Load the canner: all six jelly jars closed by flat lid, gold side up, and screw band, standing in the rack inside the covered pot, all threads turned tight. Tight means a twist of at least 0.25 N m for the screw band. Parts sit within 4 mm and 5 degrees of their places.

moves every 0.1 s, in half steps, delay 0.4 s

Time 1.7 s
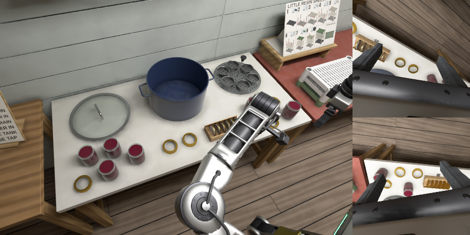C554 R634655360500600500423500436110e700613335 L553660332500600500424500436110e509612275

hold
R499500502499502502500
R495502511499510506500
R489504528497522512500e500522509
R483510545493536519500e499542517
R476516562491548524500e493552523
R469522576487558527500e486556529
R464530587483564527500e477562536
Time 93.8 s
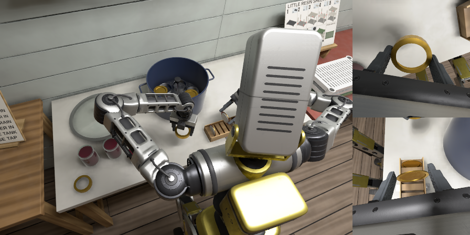C554 R553704393434572476445476580064e653663379 L502710380501600501599500485073e439632345

R383500457566436520500 L391500482500408500500
R384500455566436520500 L391502482499408502500
R384500455567434518500 L392502481497408501500
R385500457568434516500 L392500481499408502500
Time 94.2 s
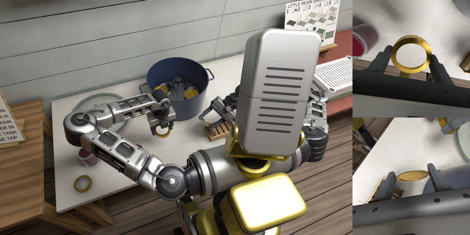C554 R527703383435573479425439524064e632669392 L478705375500600500585500553073e427632325

R385500457568434516500 L392500481499408502500
R383500457566434515500 L394500481499410502500
R383502457567434513500 L396500482500410500500
R387502458565434513500 L400500482500416500500
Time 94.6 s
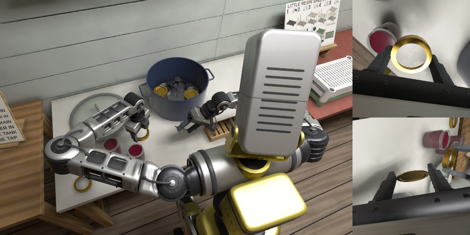C554 R501703373434573482439435455064e604669399 L455705371501600500530500595073e421637307

R397500461561440511500 L423500486499434502500e501502478
R410500467553448509500 L449500492499456502500
R439500478534464507500 L475500497499478502500
R468500492518482504500 L492500498
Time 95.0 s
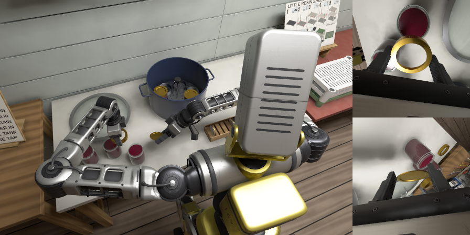C554 R476703363434574486482466408064e576662396 L431705367501600500462501593073e420641296

R488500501
L499498502500500500500
L499500502
hold
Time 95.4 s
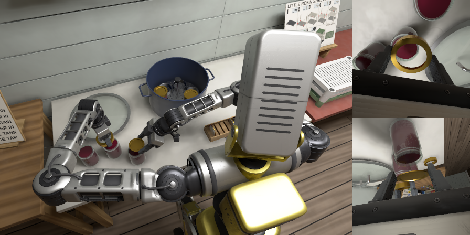C554 R459703356434574488516499401064e562657390 L422706365500600499438501578073e420641294

hold
hold
R500502500502498496500
R499508502501498494500
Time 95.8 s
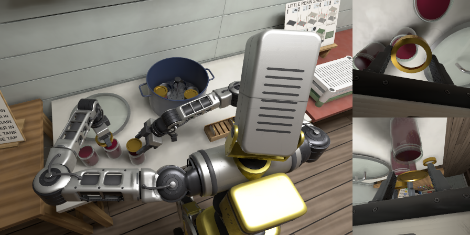C554 R458703357434574489517500401064e561657390 L421705366500600499437501578073e420641295

R498520504501500494500
R498534504502500496500
R497540501501500498500
R498540499
R500528500
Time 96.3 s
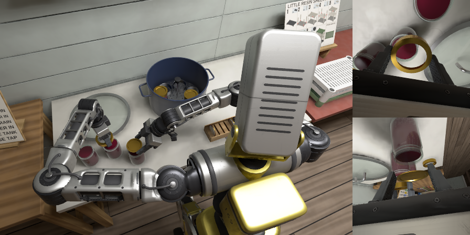C554 R458704357436576488518500402064e561657389 L422705366500600499438501578073e420641295

R502514501
R502506501
hold
hold
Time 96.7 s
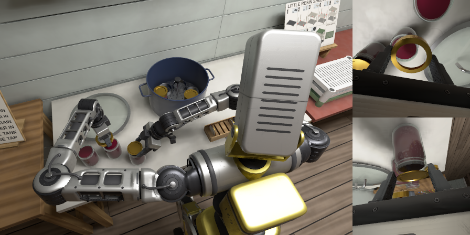C554 R458713357438577489518500402064e559661388 L422705366500600499438501578073e420641295

hold
R500498500500500500514
hold
R500498500
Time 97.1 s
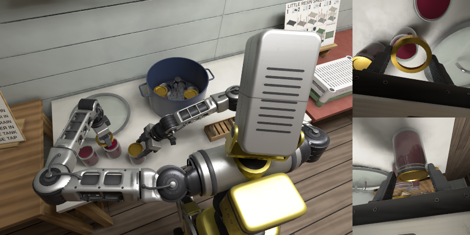C554 R458714357437577489518500402064e560661388 L422705366500600499438501578073e420641295

R500496500
R500486500
R500468500
R503434504494506499500
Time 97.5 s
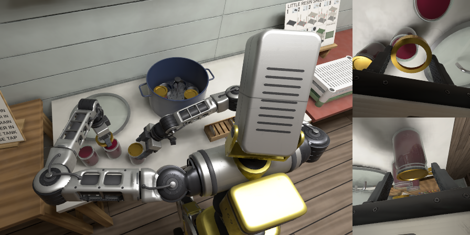C554 R458714357437577489518500402078e560661388 L422705366500600499438501578073e420641295

R509402509482514500500
R521384516460530501500
R532384526436546499500
R538408533420556496500
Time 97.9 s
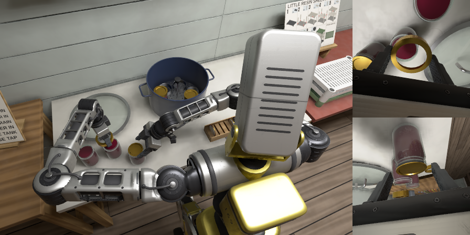C554 R458709357437577489517500402078e560659388 L422705366500600499438501578073e420641295

R541436535411558492518 L505500498
R544466538405558486500 L520500494
R544486538405554482500 L540498490502500501500
R545496536404550479500 L571498480
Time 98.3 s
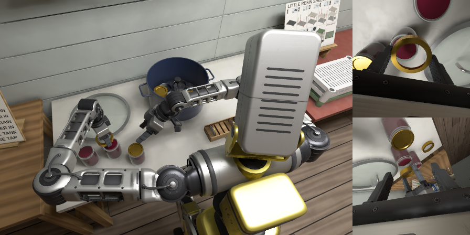C554 R463684362433571479491465407078e567653394 L422705366500600499438501578073e420641295

R545496536404546475500 L599500471500498500500
R546496539403542470500 L611502470
R546496539402538465500 L606502472
R544496538401532462500 L578500479501500498500
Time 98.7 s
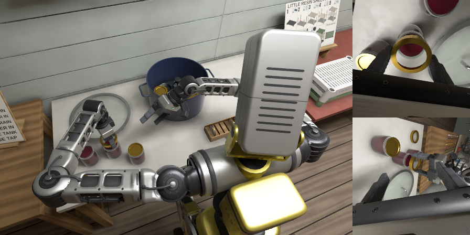C554 R474677371427556461450417473096e584664398 L431705363500600500438500578073e421642292

R544494538404528460500 L548500487
R541494535410522460500 L523500493
R537496530422516464500
R524498520448508474500
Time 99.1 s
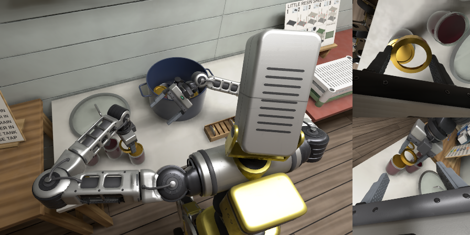C554 R485676379426540446434442548096e595672398 L452705357499600501437499578073e420642293

R513498510474504486500
hold
R502500501498500499500
hold
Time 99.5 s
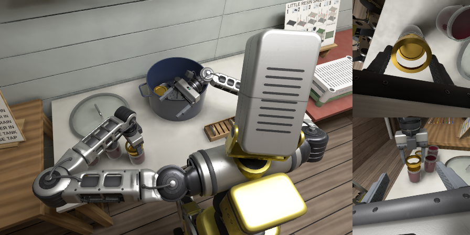C554 R492675386427526437434495575096e599675397 L455705356500600500437500578073e420642293

hold
L499508502
L501516503499500502500
L502530501e500496513
L502542501497500501500e499498517
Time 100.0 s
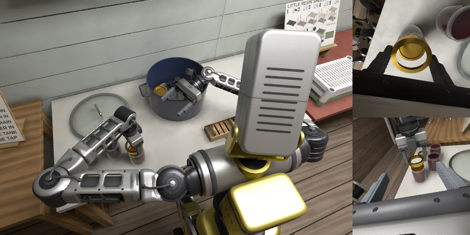C554 R493675386427524436434500576096e600675397 L455705356500600500437500578073e420642293

L500536500
L500522500
L500508500
hold
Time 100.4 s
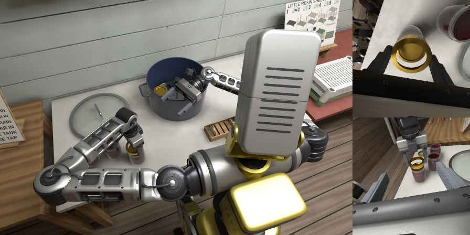C554 R493675386427525436434500576096e600675397 L455709357499600500437500578073e420641295

hold
L502506501500506500500
L502506501500520500500
L502506501500548500500
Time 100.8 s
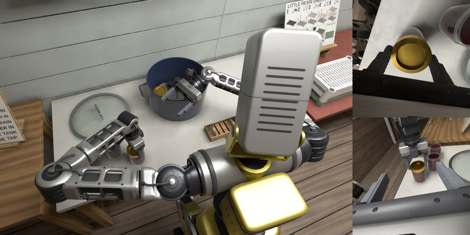C554 R493675386427525436434500575096e600674397 L455714357499600499437500578073e420642297

L500506500500574500500
L500506500500594500500
L500506500500604500500
L500506500500608500500
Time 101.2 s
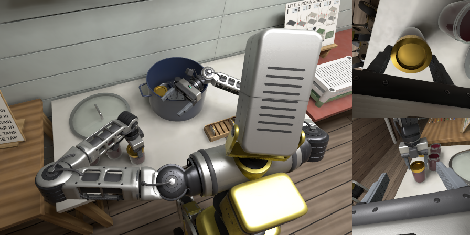C554 R493675386427525436434500575096e600674397 L455714357499600499446500584073e420642297

L500506500500608500500e502496496
L500506500500608500500
L500506500500610500500
L500506500501610498500
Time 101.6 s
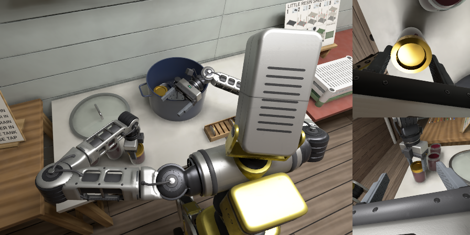C554 R493675386427525436434500575096e600674397 L455714357498600500513500599073e420642297

L501506498498610499500
L501506498498608499500e500496500
L501506498498608499500
L501506498500610500500
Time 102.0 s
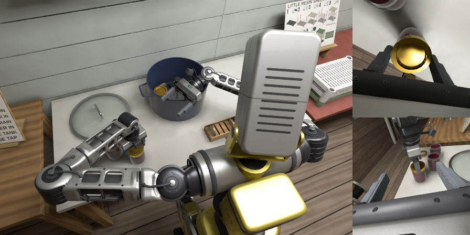C554 R493675386427525436434500575096e600675397 L455714357499600501581500558073e420642296

L500506500500610500500
L501506498498608499500
L501506498498610499500
L503504499500610500500
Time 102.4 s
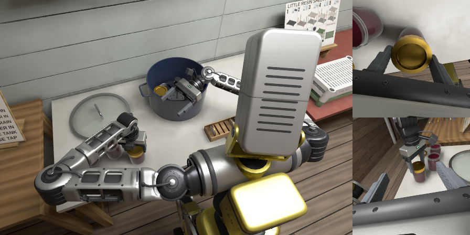C554 R493675386427525436434500576096e600674397 L455714357500600502596500471073e420642295

L503504499500610500500
L501504498498610499500
L499504497498608499500
L499504497500608500500
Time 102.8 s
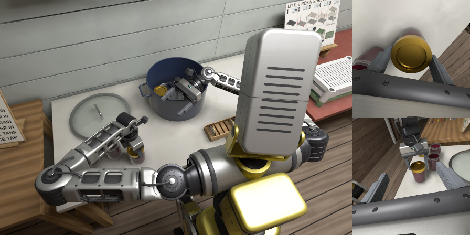C554 R493675386427525436434500576096e600675397 L455714357501600501545501411073e420643295

L501504498499610502500e501494507
L501504498499610502500
L499504497500608500500
L499504497498608499500
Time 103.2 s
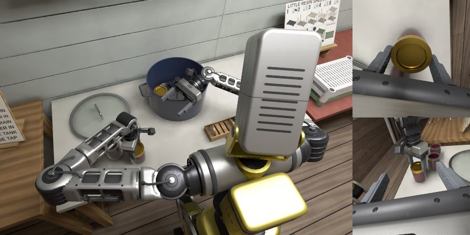C554 R493675386427525436434500576096e600674397 L455715357502600500466501406073e420643296

L499504497497608501500
L498504499499600502500e500496504
L498504499500586500500
L498504499500558500500
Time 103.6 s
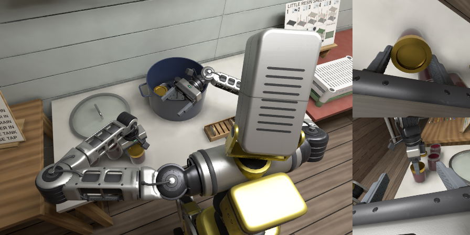C554 R493675386427525436434500575096e600674397 L455715357501600499408500460073e420643296

L498504499499532502500
L498504499499514502500
hold
hold
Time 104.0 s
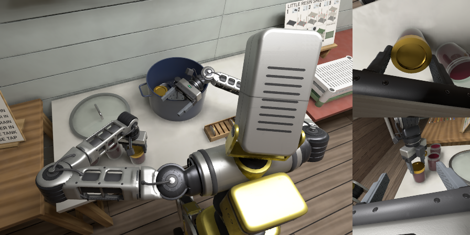C554 R493675386427525436434500575096e600674397 L455715357500600499402500521073e420642297

R498502499 L498494499
L498480499
R501502498 L499444502
L503410504500494500500
L508384506502474501500
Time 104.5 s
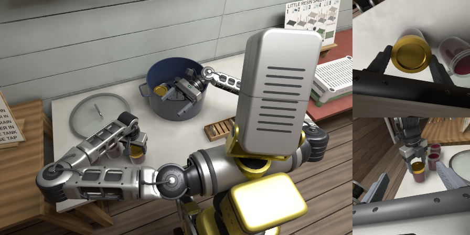C554 R493675386427525436434500576096e600674397 L455715357500600498404500527073e420642297

L515374511502450501500e504462511
L523372517502426501500e505452527
L528376520502406501500e508446535
L530398521500396500500e511446538
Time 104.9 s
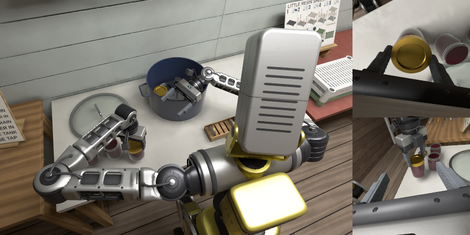C554 R493676386427525436434500575096e600675397 L456698357500600499402500518073e420640295

L530422521500394500500e514450535
L531454523502396501500e512460530
L531480523502396501500e511468527
L530494521503394499500e512474526
